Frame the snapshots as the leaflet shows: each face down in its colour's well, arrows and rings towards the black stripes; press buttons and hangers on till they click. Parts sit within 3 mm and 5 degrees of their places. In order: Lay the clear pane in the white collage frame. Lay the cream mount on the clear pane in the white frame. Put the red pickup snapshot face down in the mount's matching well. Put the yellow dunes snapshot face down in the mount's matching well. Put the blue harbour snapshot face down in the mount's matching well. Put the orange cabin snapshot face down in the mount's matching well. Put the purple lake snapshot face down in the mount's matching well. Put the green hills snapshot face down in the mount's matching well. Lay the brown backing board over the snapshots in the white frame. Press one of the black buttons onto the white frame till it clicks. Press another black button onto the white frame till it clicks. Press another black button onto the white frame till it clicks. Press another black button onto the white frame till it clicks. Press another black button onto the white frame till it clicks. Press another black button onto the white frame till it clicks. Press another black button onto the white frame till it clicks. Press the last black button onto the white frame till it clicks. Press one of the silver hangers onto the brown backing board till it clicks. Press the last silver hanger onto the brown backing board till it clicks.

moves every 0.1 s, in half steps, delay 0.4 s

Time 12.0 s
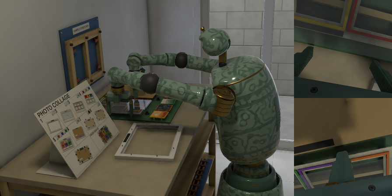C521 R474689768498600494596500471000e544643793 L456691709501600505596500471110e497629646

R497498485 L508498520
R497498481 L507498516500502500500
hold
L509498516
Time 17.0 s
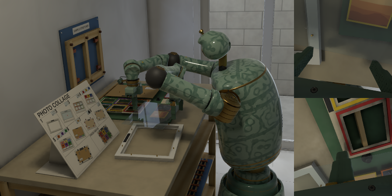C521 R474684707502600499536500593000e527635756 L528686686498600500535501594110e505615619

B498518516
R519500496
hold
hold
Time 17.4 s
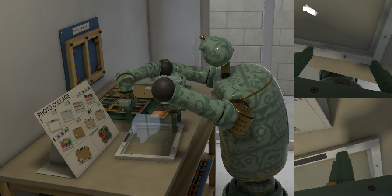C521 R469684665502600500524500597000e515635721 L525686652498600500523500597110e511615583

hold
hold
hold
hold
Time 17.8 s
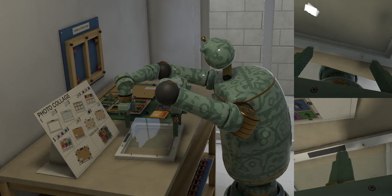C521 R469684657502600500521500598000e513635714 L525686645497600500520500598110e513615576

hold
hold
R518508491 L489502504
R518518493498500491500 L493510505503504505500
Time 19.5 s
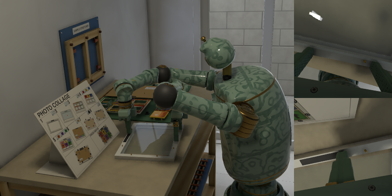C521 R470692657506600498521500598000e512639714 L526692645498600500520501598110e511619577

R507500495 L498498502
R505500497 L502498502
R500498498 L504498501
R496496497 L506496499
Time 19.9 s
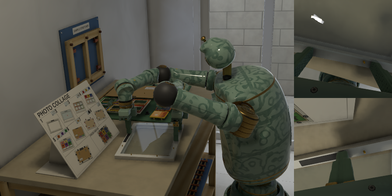C521 R470692658504600497522502597000e512640716 L526693646495600498521502598110e511618579

R494492501 L507492497
R496478501 L507478497
R498464502 L506464499
R498456502 L506458499
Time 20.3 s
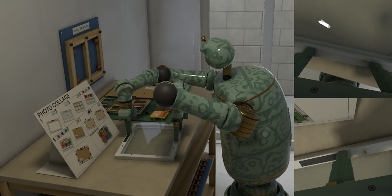C521 R469692657505600497522502598000e512640716 L526693646495600499522502598110e511618579

R498460502 L504460499
R500474500 L502476498
L502490500
hold
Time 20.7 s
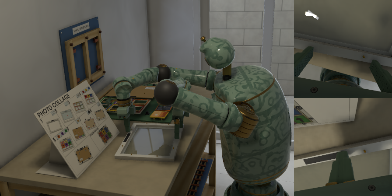C521 R468688658505600496522502597000e512638715 L527689645494600499523502597110e512615578

hold
R507494516500500500540
R515486539500500502540
R525476574500502502534
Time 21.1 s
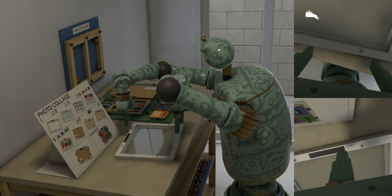C521 R468683658505600496522502597000e513634714 L527683645494600499523502597110e514613577

R531470604502502502500
R525470623502504502500
R516474631502504500500
R505480635504502501500
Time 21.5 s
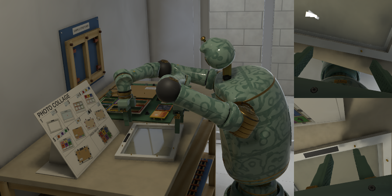C521 R470681663505600496522503597043e514634718 L527683645494600499523502597110e514613577

R492484637504502501500
R481486635504502501500
R470490635502504502500
R461494631
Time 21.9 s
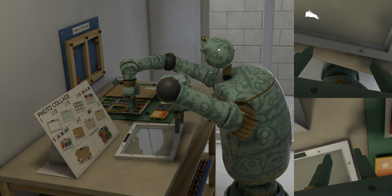C521 R474675690503600497525502597043e523630739 L527683645494600499523502597110e514613577

R453498631504502503500
R448508622
R453516607504502501500
R469528567504502501500
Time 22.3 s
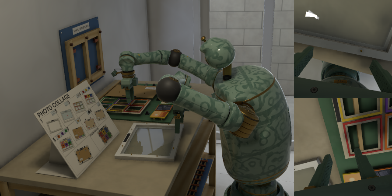C521 R469673718501600498527502596043e531629751 L527683645494600499523502597110e514613577

R487534528
R497524506
R500508500
hold
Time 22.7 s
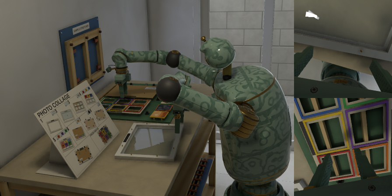C521 R458675742501600499528501596043e530630750 L527683645494600499523502597110e514613577

hold
hold
R502498500
R502506502
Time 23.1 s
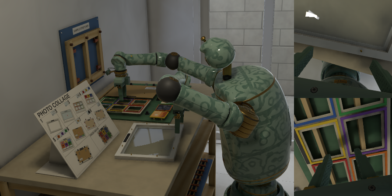C521 R457680743500600500528500596043e529632750 L527683645494600499523502597110e514613577

R504522503
R503534505
R505538505500502500500
R506536503
R502526502
R500514500
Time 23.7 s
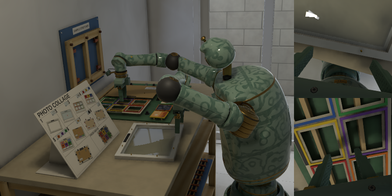C521 R458682744500600500528500596043e529634751 L527683645494600499523502597110e514613577

hold
R502500500
hold
hold
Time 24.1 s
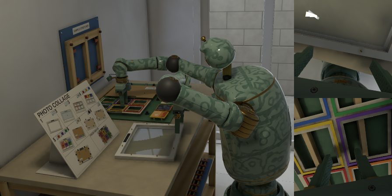C521 R458689744500600500529500596043e530637753 L527683645494600499523502597110e514613577

R502498498500500502478 L497494481500502500500
L495488460500504500500
R500496500500500500500 L489476427500506498500
R500498500 L485468399500508498500
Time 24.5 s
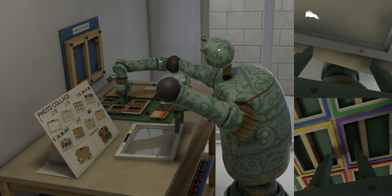C521 R458690744500600500529500596043e530638753 L527683645494600499523502597110e514613577

R500498498500500500496 L482466381500510498500
R502494498 L482468372498510498500
R502480500 L480470370498510498500
R503464494 L480474368498512498500e588520378
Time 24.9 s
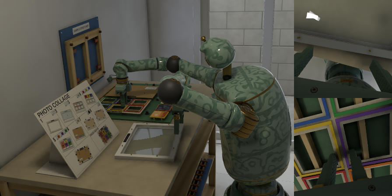C521 R458690745500600500529500596025e530638753 L526681637495600499525502597110e516612567

R513450466500504500500 L480476368498512500500
R523446433500506500500 L480478368496510499500
R532460404500510500500 L479482366496510497500e580562420
R538480385500514500500 L478486368496512497500e572572432
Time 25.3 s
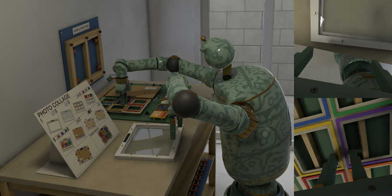C521 R458689744500600499529500596025e530637753 L522674611497600501532500595110e529614538

R541494380498518500500 L480490372496510497500e567568446
R541496380498522500500 L482492381496508497500e558554462
R544500378498526500500 L489496410496506499500e541538477
R542504378498530500500 L491498441498506500500e523524488
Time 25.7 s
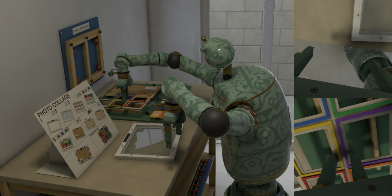C521 R462679732500600500533500594025e532632753 L517669583498600501540500592110e548624517

R541506380498538500500 L495498471e509512496
R542506378498544500500
R542508378498550498500
R542508378498558498500
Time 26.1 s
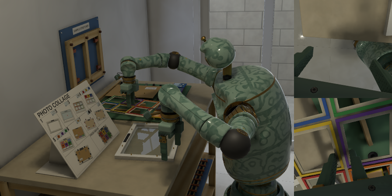C521 R471679706499600500548500588025e529632750 L514668559500600501546499589110e560636508

R541508380498564500500e460528429
R543510380498568500500
R540514385498568500500
R537516389498570500500
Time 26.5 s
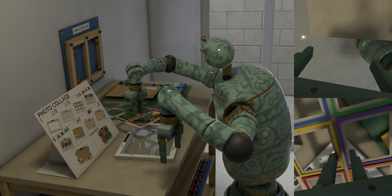C521 R480680681500600501573500568025e522634739 L513668556500600501548499588110e562638507

R536516397500568500500
R534518409500562500500
R522524439498542502500
R510528471498522502500
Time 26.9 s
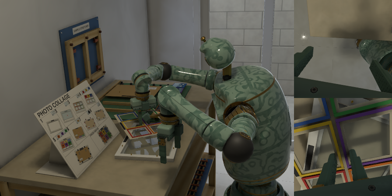C521 R489683656500600500597500526025e514639723 L513668556500600500548500588110e562638508

R503520493
hold
hold
R502498500
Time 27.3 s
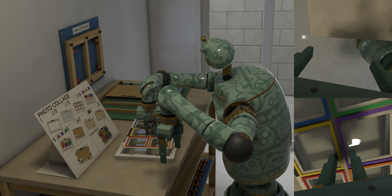C521 R496687637500600501599500483025e511645707 L513668555500600500548500588110e562638508

hold
R500502502503500496500
R497506506503500494500
R497510504503500496500
R500512502
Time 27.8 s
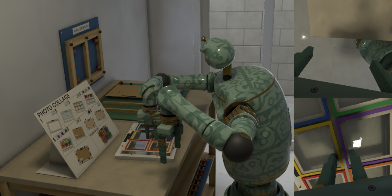C521 R496690636500600500598500480025e511647706 L513668556500600500548500588110e562638508

R498508498
R493502495
R494504497
R500506500499500504500
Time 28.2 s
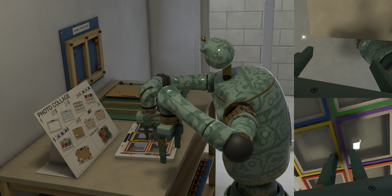C521 R495692636503600502598498480025e510648705 L513668556500600500548500588110e562638508

R502508500
R504508501498500502500
R504506501
R502502502
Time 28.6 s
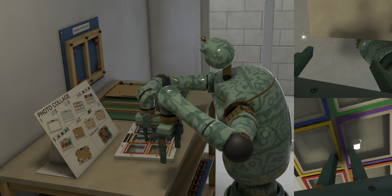C521 R494693636502600502598498479025e510648705 L513668556500600501548500588110e562638508

hold
R502500500
hold
hold
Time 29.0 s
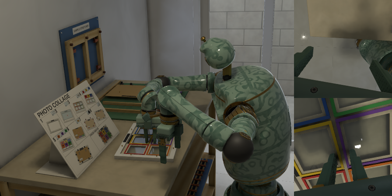C521 R495695636501600500598499479025e510650706 L513668556500600500548499588110e562638508

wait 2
Le504488503
hold
Le510482502
hold
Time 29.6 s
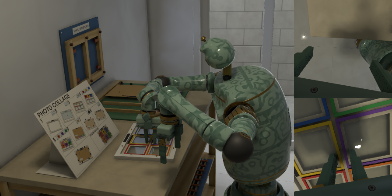C521 R495695636501600500598499479025e510650706 L513668556500600500548500588110e562638508

hold
hold
hold
R500498500500500502540 L499494518505498497476
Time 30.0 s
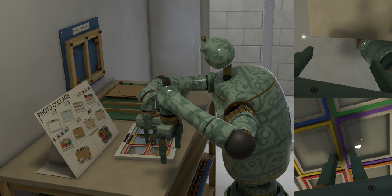C521 R495695636501600500598499479025e511650706 L513668556500600500548500588110e563635508

R500498500500500502540 L495488538514496492500
R502498502500500500540 L489480571527496487500e458486516
R502496500500500500521 L483476601538496481500e441490523
R500482500 L477474620547494476500e434494528
R501462506500496500500 L473474629551494477500
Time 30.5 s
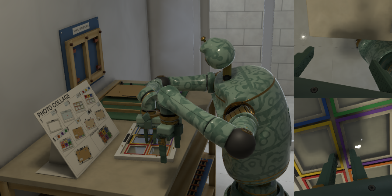C521 R495695636500600500598500479037e510650706 L513668557501600502547498588092e563634508

R508442532500480500500 L473474633553494478500
R518432565500460500500 L475476634554494476500
R524446596500440500500 L473476633555494476500
R529464617500426500500 L471476633555492478500e445524534
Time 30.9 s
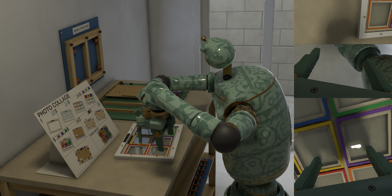C521 R495694636500600500598500479086e511649706 L509663576514595527542470586086e551631513

R531478628502422498500 L469478632555492480500
R532482630502420498500 L469478632557492480500
R533484628502420500500 L469480629557492478500
R533486626500420500500 L468484624557492480500
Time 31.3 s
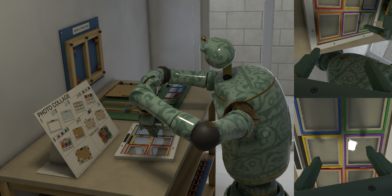C521 R497681648499600500600501507086e513640718 L503658605528575560530434569086e537633520

R533488628502420498500 L469488620554492482500
R533488628502420498500 L471490609548492483500e455574567
R533488628502418498500 L479494579537494487500e469558555
R533490628502420500500 L487496548524496492500
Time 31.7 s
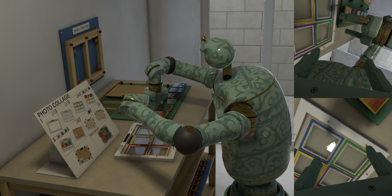C521 R504677675499600500580501560086e524635744 L496654632533541585514409538086e524642530

R533490628502420500500 L494498523513498498500
R533492628502420498500 L499498508
R535492629502420498500
R535494629502420498500
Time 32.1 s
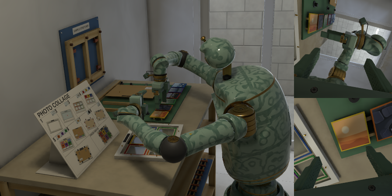C521 R510675702499600500532501595086e545633765 L490652655532506594501400506086e514656544

R533494628502420498500
R530496630504420499500
R531500628502420498500
R532506622502422498500
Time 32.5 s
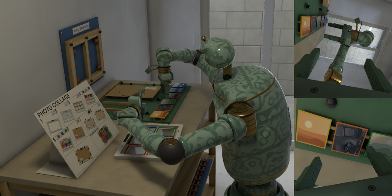C521 R516673729499600499474501597086e568637777 L489652658532500595500400500086e513659546

R528528607502432500500
R524550590502446498500
R516554556502468498500
R506548522
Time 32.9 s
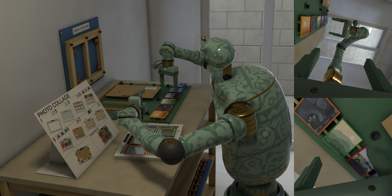C521 R522672756500600499425500566086e585646781 L489652658532500595500400500086e513659546

R501530504502498500500
R502510500
hold
hold
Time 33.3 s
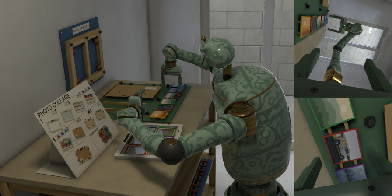C521 R527681775500600499405500531086e594653781 L489652658532501595500400501086e513659546

R500512500502500500508
R500524500
R502530498
R502530498
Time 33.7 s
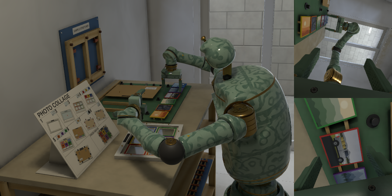C521 R527684775500600499405500531086e595654781 L489652658532501595500400500086e513659546

R500524498
R500518500
hold
hold
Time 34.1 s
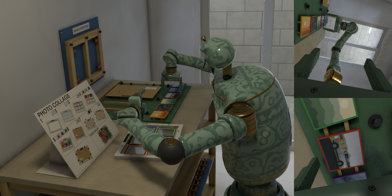C521 R527689775500600500405500531094e596655780 L489652658532500595500400500086e513659546

hold
R502498498500500500480 L509498516
L519496538500498500500
L532498569
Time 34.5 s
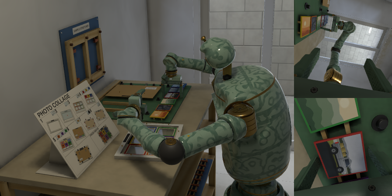C521 R527693775500600500405500531094e597656780 L489652658532500595500400500086e513659546

R500500500 L536500588
L530502579
R500498500500500500493 L518500554
R502484500500500500504 L509500526
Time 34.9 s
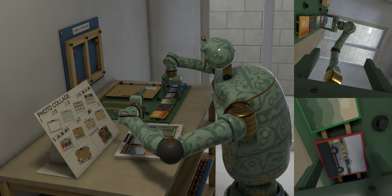C521 R527693775500600500405500531079e597656780 L491651661531501595500400500086e512659548

R501462496498500500500
R494434480491500502500
R486414457480500506500
R476422420463500511500
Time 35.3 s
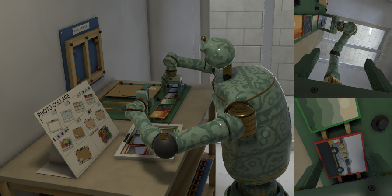C521 R527693775500600500405500531079e597656780 L497652677531501595500400501086e508659558

R466438388450500517500 L500498500
R461448372441500519500
R460452368437500521500
R458456366435500522500
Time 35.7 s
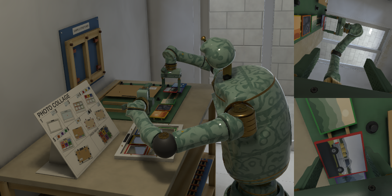C521 R525680771498600493405500531079e594653781 L497652678531501595500400501086e508659559

R458456366435502522500
R460456366435502522500
R460456366435502522500
R460458368433502522500
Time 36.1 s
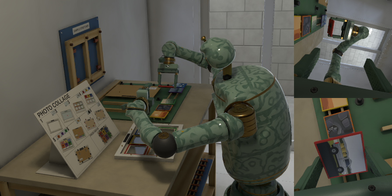C521 R518669745486589456405500530079e590650781 L497652678531501595500400501086e508659559

R463462373433500522500
R466468381437500521500
R467472394444502518500
R475482420457504514500
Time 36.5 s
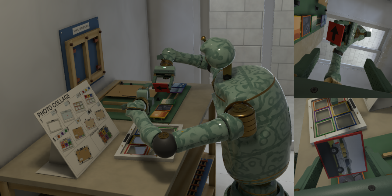C521 R509660717475557422405500530079e589650781 L497652678531501595500400501086e508659559

R483492450472504509500
R492496476485504503500
R498500491496502501500
hold
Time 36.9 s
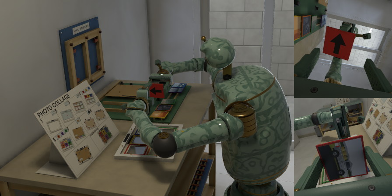C521 R502652691471514405404500529079e580648780 L497652678531501595500400501086e508659559

hold
hold
hold
hold
